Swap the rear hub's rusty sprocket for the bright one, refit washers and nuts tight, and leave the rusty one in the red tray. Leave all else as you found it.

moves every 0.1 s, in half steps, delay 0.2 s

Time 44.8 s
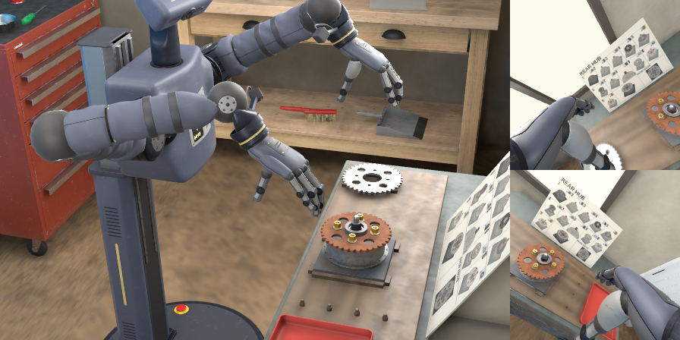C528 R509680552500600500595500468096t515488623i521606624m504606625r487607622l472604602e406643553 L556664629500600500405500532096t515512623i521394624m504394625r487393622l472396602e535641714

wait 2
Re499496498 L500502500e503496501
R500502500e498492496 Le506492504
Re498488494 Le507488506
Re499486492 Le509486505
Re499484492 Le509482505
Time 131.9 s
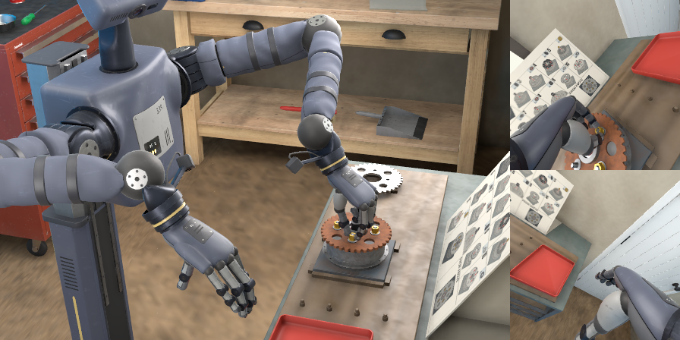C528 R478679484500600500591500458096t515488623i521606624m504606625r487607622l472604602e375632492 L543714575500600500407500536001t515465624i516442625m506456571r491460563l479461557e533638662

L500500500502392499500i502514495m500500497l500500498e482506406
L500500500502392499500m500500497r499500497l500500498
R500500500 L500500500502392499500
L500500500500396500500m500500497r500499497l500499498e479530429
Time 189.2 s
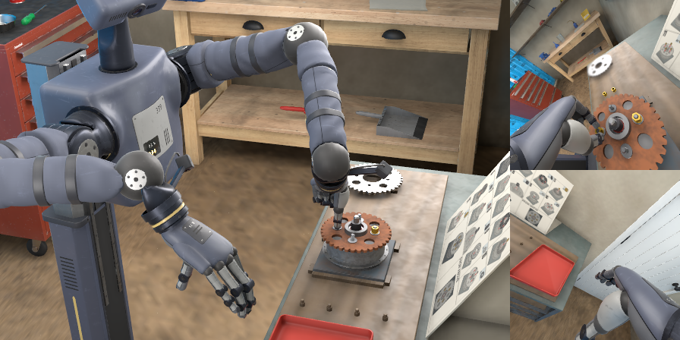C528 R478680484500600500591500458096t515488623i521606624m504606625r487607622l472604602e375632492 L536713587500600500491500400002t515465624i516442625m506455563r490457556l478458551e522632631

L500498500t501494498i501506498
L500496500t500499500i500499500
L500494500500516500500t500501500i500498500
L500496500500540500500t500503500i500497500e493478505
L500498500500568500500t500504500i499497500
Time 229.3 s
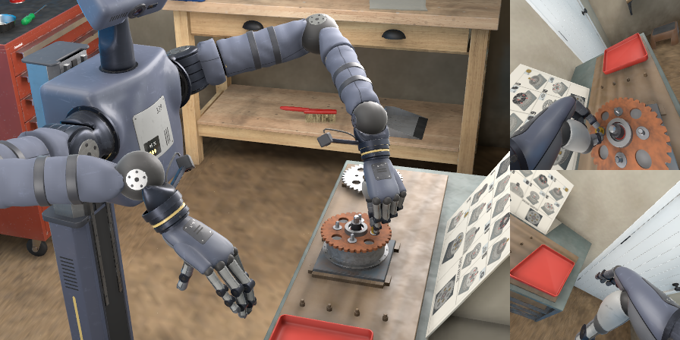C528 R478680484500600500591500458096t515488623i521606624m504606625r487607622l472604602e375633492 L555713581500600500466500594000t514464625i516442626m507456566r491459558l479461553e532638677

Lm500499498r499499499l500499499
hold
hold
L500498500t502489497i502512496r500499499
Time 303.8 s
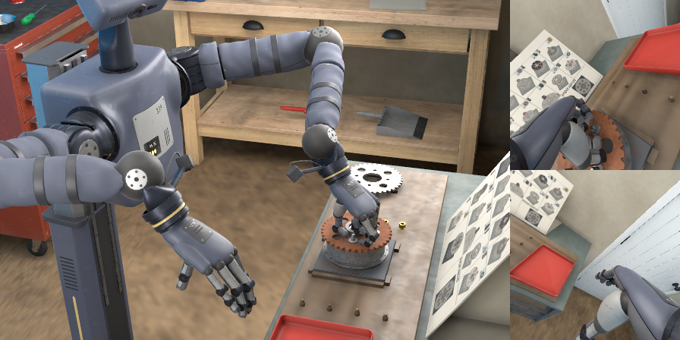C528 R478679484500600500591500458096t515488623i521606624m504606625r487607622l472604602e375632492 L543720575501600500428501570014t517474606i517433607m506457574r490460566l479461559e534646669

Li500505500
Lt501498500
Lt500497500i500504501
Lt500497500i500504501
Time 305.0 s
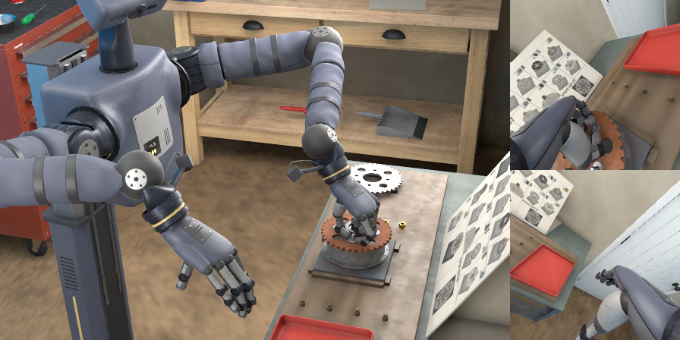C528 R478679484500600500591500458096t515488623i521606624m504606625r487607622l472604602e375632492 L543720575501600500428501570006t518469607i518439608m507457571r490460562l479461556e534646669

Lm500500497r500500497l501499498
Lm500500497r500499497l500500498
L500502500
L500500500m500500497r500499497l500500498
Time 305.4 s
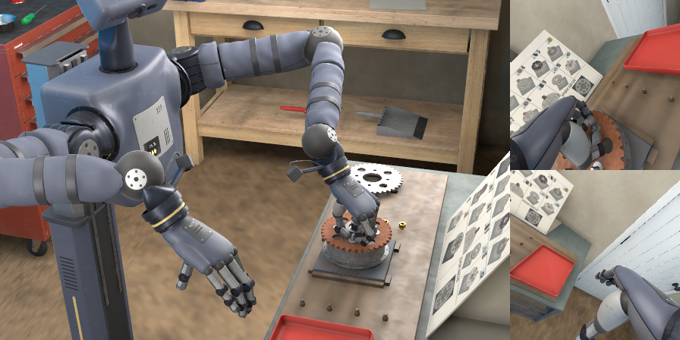C528 R478679484500600500591500458096t515488623i521606624m504606625r487607622l472604602e375632492 L543720575501600500428501570006t518469607i518439608m507457567r490460559l479460554e534646669

L500494500
L500488500
L500482500t500497498i501506497m500499498r500499499l500499499
L498478501t500499499i501504498
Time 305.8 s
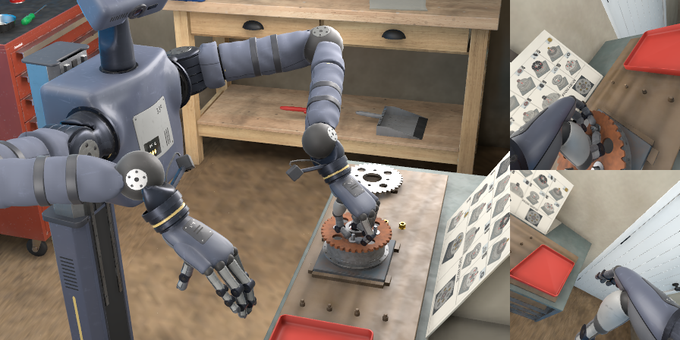C528 R478679484500600500591500458096t515488623i521606624m504606625r487607622l472604602e375632492 L543719575500600500428500570006t518468606i518439608m507457564r490459557l479460552e534645669

L499470503m500499500r499498500l500499500
L502460504
L509456516m500500502r500500501
L515462535e492474538
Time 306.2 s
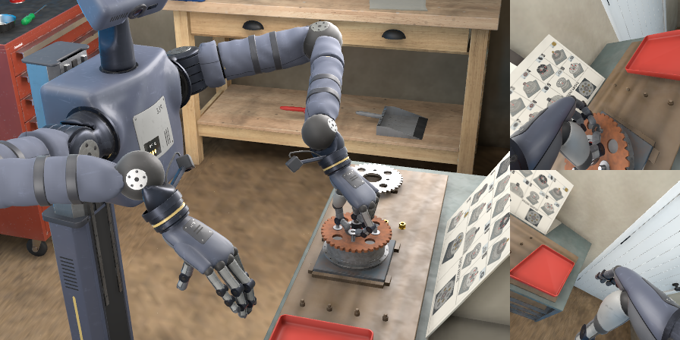C528 R478679484500600500591500458096t515488623i521606624m504606625r487607622l472604602e375632492 L543712575501600500428500570006t518468607i518439608m507455564r490457557l478458552e534642671

L524476557
L531490574
L539500586500498500500
L541502591
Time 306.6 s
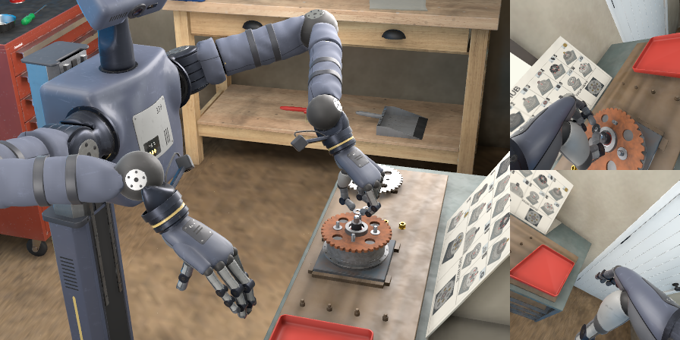C528 R478679484500600500591500458096t515488623i521606624m504606625r487607622l472604602e375632492 L549706589501600500428501570006t518468607i518439608m507455565r490458557l478458552e532639683

L539508592e473510585
L538518590e471512580
L537530587e471522571
L535544583e473526559
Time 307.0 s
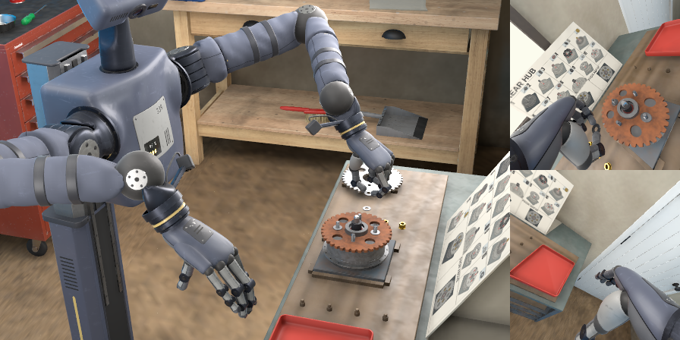C528 R478679484500600500591500458096t515488623i521606624m504606625r487607622l472604602e375632492 L557708606501600500428501569006t518468607i518439608m507455565r490458557l478458552e526642701

L535556578
L533560573
L528562566500498500500t499498498l501501501
L524562557i501505497m500500499l501500500
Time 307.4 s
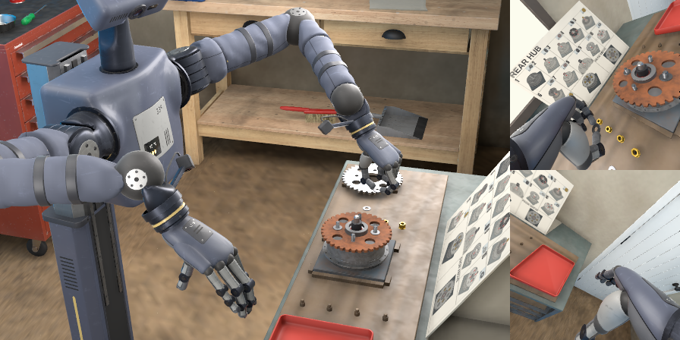C528 R478679484500600500591500458096t515488623i521606624m504606625r487607622l472604602e375633492 L565721625501600500428500569006t518468607i518439608m507455565r490458557l478458552e520649714

L517562541t499499499
L512558523i501504498
L504546509m500500501l500500501
L501534502i500504498
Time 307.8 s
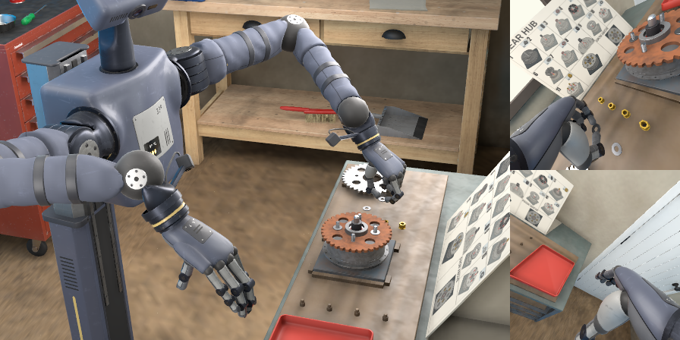C528 R478679484500600500591500458096t515488623i521606624m504606625r487607622l472604602e375633492 L568733633500600500427500569006t517469607i519440608m507455564r490458557l479458552e518654717

L500520500e507500491
L501510502e504496494
Le500500500
hold
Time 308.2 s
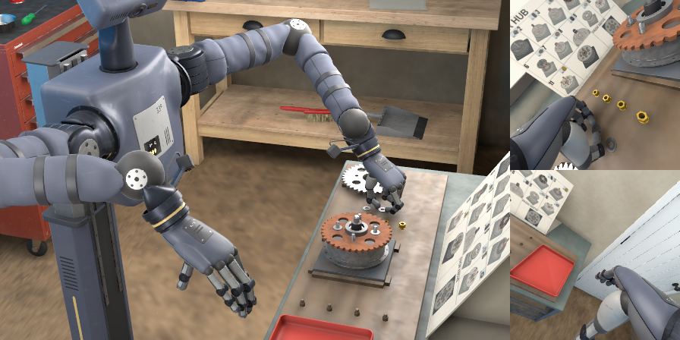C528 R478680484500600500591500458096t515488623i521606624m504606625r487607622l472604602e375632492 L568738633500600500427500568006t517469607i518440608m507455565r490458558l478459553e519655716

hold
hold
Li501503499
Lt500499500i500501500
Lt500501500i500499500
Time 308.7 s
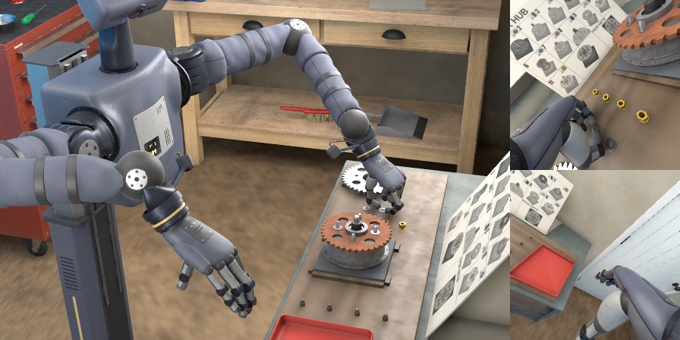C528 R478679484500600500591500458096t515488623i521606624m504606625r487607622l472604602e375632492 L568738633501600500427500568006t517469607i518440608m507455565r490458558l478459553e519656716

Lt500503500i499498500
L500496500t500505501i500496500
L499488498t500507501i499492500m500501503r500501502l500501502
L499474498500496500500t500504500m500501505r500503503l500502503
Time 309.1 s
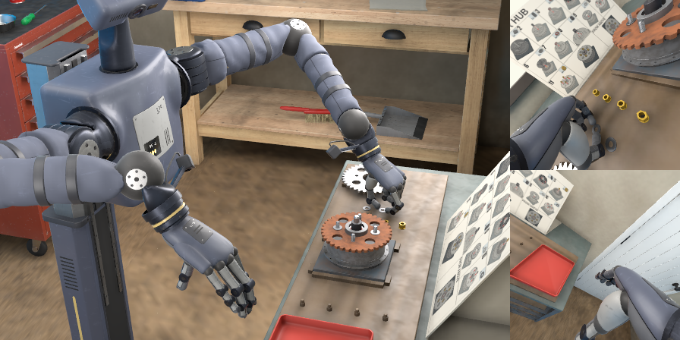C528 R478679484500600500591500458096t515488623i521606624m504606625r487607622l472604602e375632492 L568738633501600500427500568009t517471607i518438608m507455565r490458558l478459553e519656716

L497462497500490500500t500502499i499495500m500500506r500501506l500501502
L491450489500480500500m500500505l500500502
L481440475500466500500m500500504l500500502
L471438458500452500500r500500502
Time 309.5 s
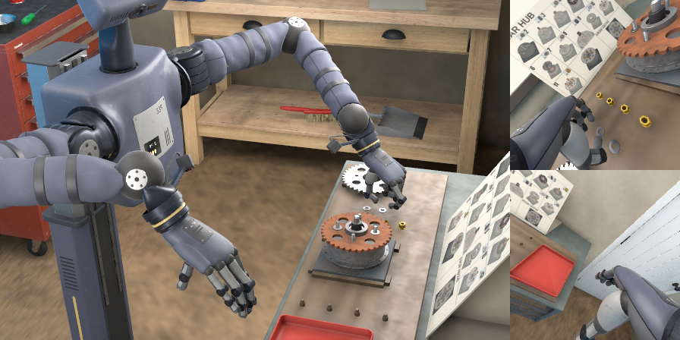C528 R478679484500600500591500458096t515488623i521606624m504606625r487607622l472604602e375632492 L568730632501600500422501562017t517476607i517431608m507456572r490460563l478460556e518654717

L462440447500442500500r500500502l500500502e535470439
L456440438501432502500
L455442434503424501500
L450448428502420499500l501500501
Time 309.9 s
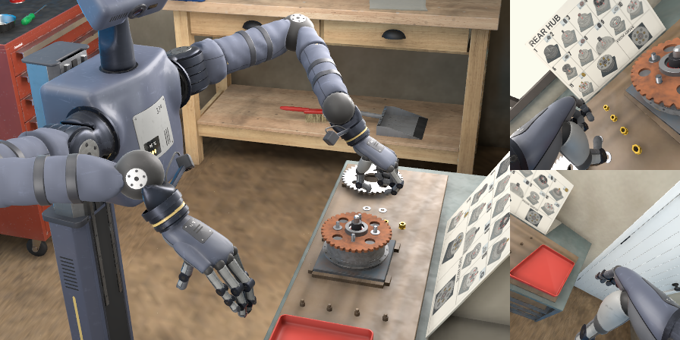C528 R478679485500600500591500458096t515488623i521606624m504606625r487607622l472604602e375633492 L561718623501600499405501531017t517476607i517430608m507456574r490460565l478460558e525648706

L446456425500418500500l501501501e539468347
L443470422501420502500e526478341
L441484417503424501500e508468338
L442496420503430501500e488458342
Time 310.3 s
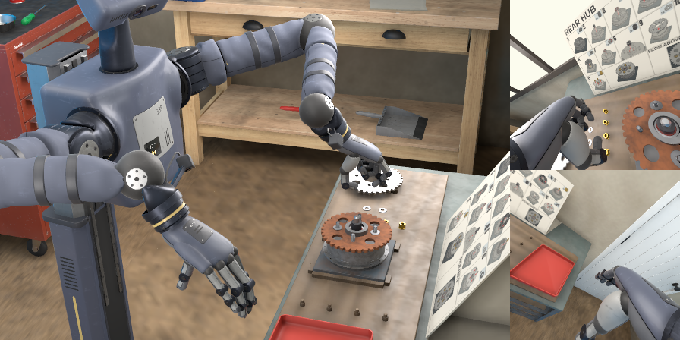C528 R478679484500600500591500458096t515488623i521606624m504606625r487607622l472604602e375632492 L551708608501600499404501472018t517476607i517430608m507456574r490459566l479461559e533642676

L448500429501440502500e473456364
L457514444500452500500e476484397
L469526459500464500500e485514428
L484534478500476500500
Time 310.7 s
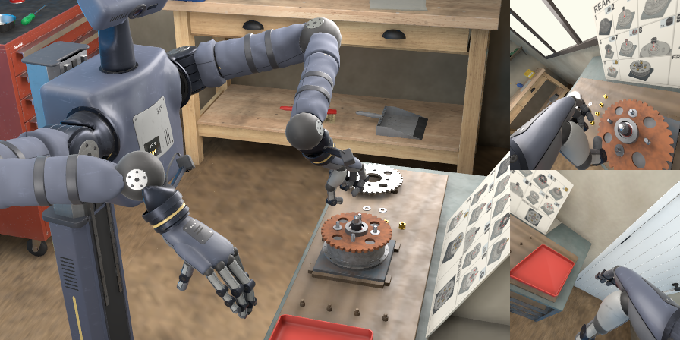C528 R478680484500600500591500458096t515488623i521606624m504606625r487607622l472604602e375632492 L538708590501600500431501427018t517476607i517430608m507456574r490459566l479461559e530635647

L495534493499486503500
L499524498498494501500
L500514500
hold
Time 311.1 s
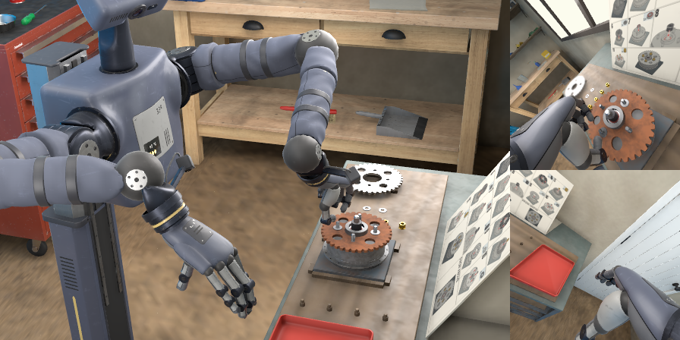C528 R478679484500600500591500458096t515488623i521606624m504606625r487607622l472604602e375632492 L536714587500600500441500419018t517476607i517430608m507456574r490459566l479461559e529640641

hold
hold
hold
hold
hold
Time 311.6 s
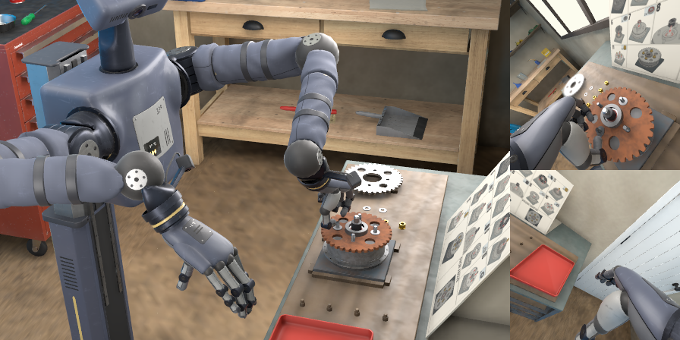C528 R478679484500600500591500458096t515488623i521606624m504606625r487607622l472604602e375632492 L536715587501600500441500419018t517476607i517430608m507456574r490459566l479461559e529641641

L500504500
L500512500
L500518500
L501520502
L501518502
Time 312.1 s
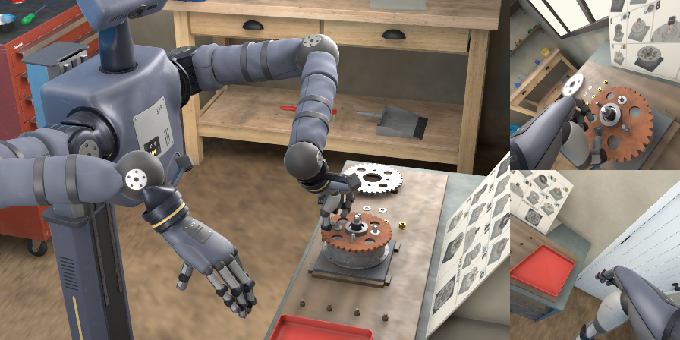C528 R478679484500600500591500458096t515488623i521606624m504606625r487607622l472604602e375632492 L536717587501600500441500419018t517476607i517430608m507456574r490459566l479461559e529642640

L500514500
hold
L498504501
hold
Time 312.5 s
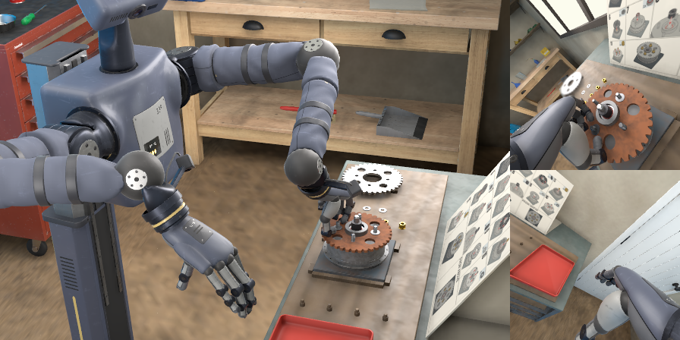C528 R478679484500600500591500458096t515488623i521606624m504606625r487607622l472604602e375632492 L536720587501600500441500419017t517476606i517431607m507456574r490459566l479461559e529644640

L500504500501500502500
hold
Lt499500500
Lt500496500i500504501
Lt500495500
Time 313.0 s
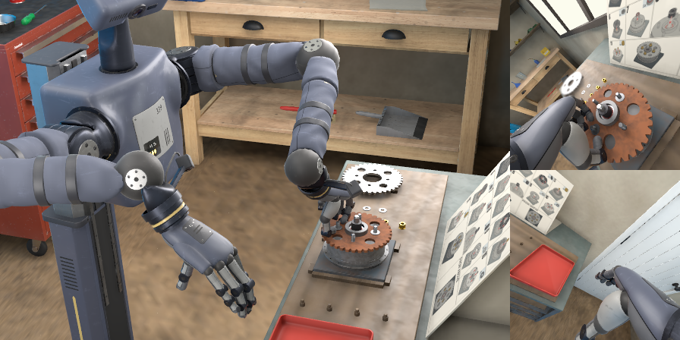C528 R478679484500600500591500458096t515488623i521606624m504606625r487607622l472604602e375632492 L536720587501600500441500419017t517476606i517431607m507456574r490459566l479461559e529644640

Li501505501
Li500505500
Li500505500
Lt500498500i500504500
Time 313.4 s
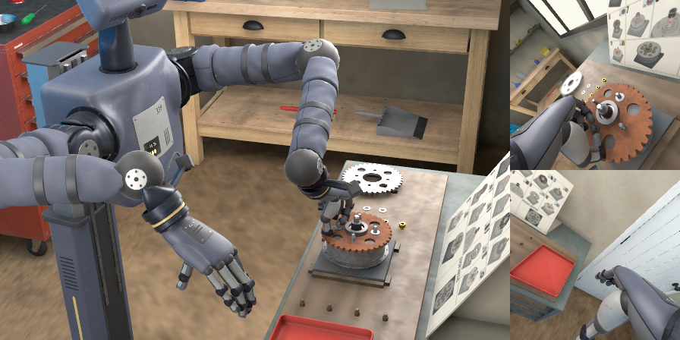C528 R478679484500600500591500458096t515488623i521606624m504606625r487607622l472604602e375633492 L536720587501600500441500419009t517471606i518437607m507456574r490459566l479461559e529644640

Lt500497500i500504501
Lt500497500i500504501
Lt500496500i500499500
Lt500498499i500502499
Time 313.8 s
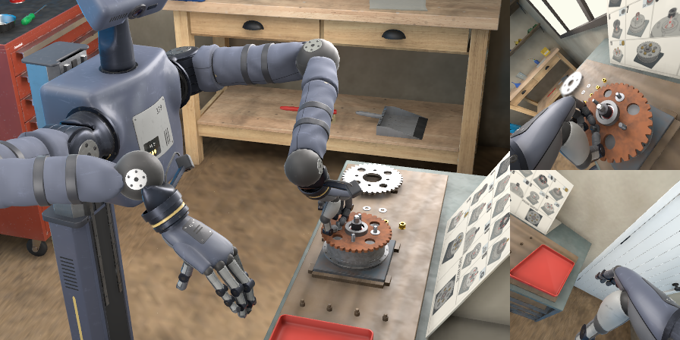C528 R478679484500600500591500458096t515488623i521606624m504606625r487607622l472604602e375632492 L536720587501600500441501419006t517469607i518440608m507456574r490459566l479461559e529644640

Lt501495497i501505497m500500497r500500498l500500498
Lt501494496i501508496r500500497
Lt501494497m500500497l501500497
Lt501493497m500500497r500500497
Lm500500497r500500497l501499498
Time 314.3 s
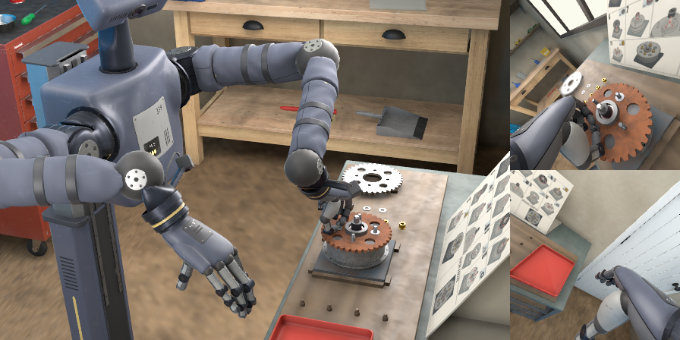C528 R478679484500600500591500458096t515488623i521606624m504606625r487607622l472604602e375632492 L536720587501600500441500419006t518468606i518439607m507456571r490460564l479461557e529644640

Lm500500497l500500498
Lm500500497r500500497l500500498
hold
L501500502t500493497m500500497r500499497l500499498
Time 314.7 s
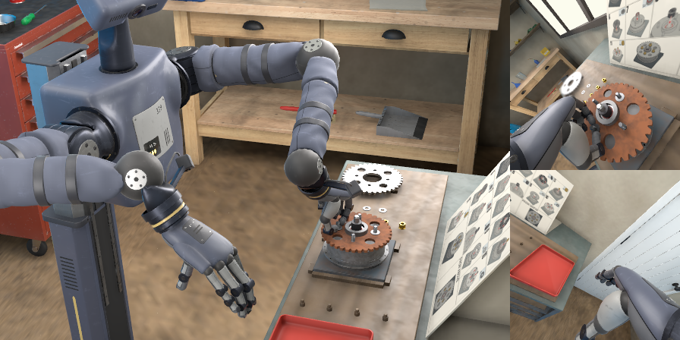C528 R478679484500600500591500458096t515488623i521606624m504606625r487607622l472604602e375632492 L536720587500600500441500419006t518468606i518439607m507456567r491460560l479461554e529644640

L501498502
L500492500
L500486500i501508497m500499498r499499498l500499499
L498480501
L498476501
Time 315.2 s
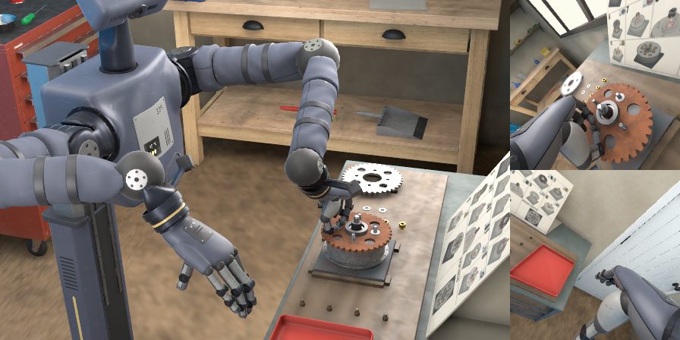C528 R478679484500600500591500458096t515488623i521606624m504606625r487607622l472604602e375632492 L536718587500600500441500419006t518468607i518439607m507456564r490459557l479459552e529643640

L501466502500504500500
L504458505500508500500e497468514
L517458519500512500500e501466528
L535466535500518500500e502458545
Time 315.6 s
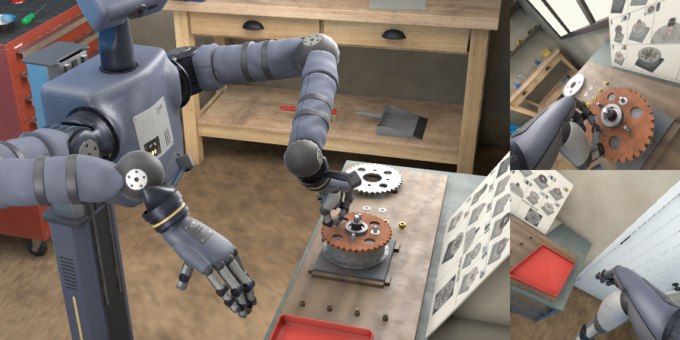C528 R478679484500600500591500458096t515488623i521606624m504606625r487607622l472604602e375632492 L536712588500600500439500421006t518468607i518439608m507455563r490458556l478459552e529638642

L551480554500524500500e502454566
L563494567500528500500e506470580
L570504573500532500500e510492596
L571512576500536500500e511514604
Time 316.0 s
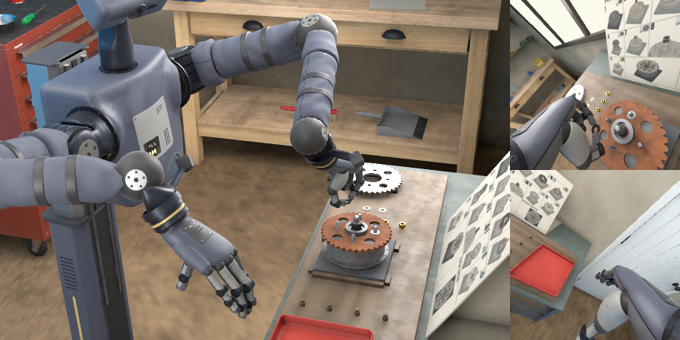C528 R478680484500600500591500458096t515488623i521606624m504606625r487607622l472604602e375632492 L546707598500600500426500433006t518468607i518439608m507455563r490458556l478459552e530630656

L571528574500538500500
L567542571500538500500
L563554567500536500500
L559560562499536498500
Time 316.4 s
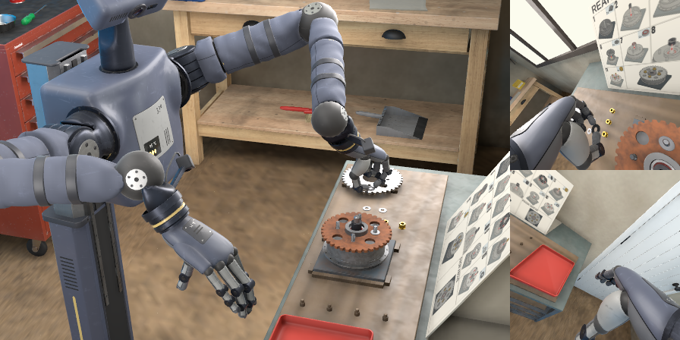C528 R478679484500600500591500458096t515488623i521606624m504606625r487607622l472604602e375632492 L560711613500600500412500453006t518468607i518439608m507455563r490458556l478459552e531635678

L555562557499532498500
L550560551499528498500e493556560
L538562538500522500500e495554544
L524562525499518498500
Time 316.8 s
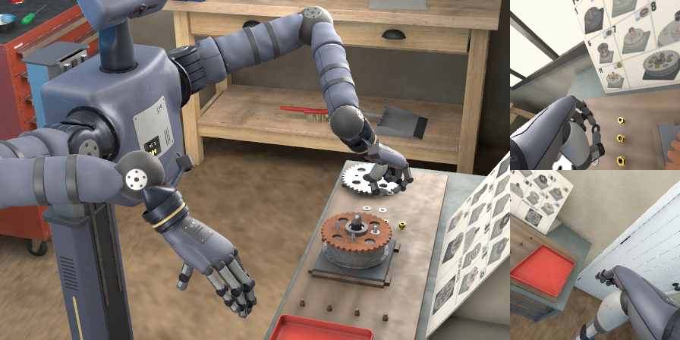C528 R478679484500600500591500458096t515488623i521606624m504606625r487607622l472604602e375633492 L573725627500600500402500479006t518468607i518439608m507455563r490458556l478459552e530644693

L511552511499512498500
L503540503
L500522500
L500510500
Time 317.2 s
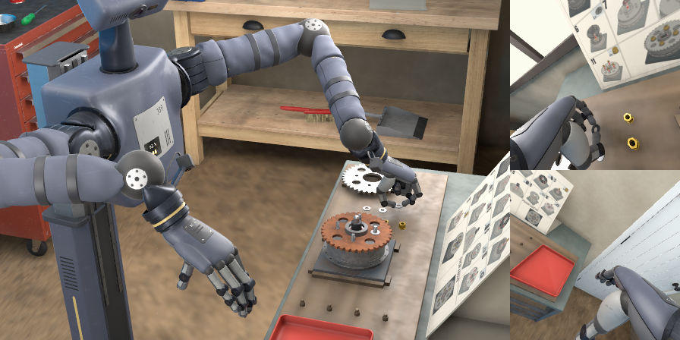C528 R478679484500600500591500458096t515488623i521606624m504606625r487607622l472604602e375633492 L577737630500600500401500488006t518468607i518439608m507455563r490458556l478459552e530651696

L500504500
hold
hold
L500500500500502500500t500494497i501506497r500499500
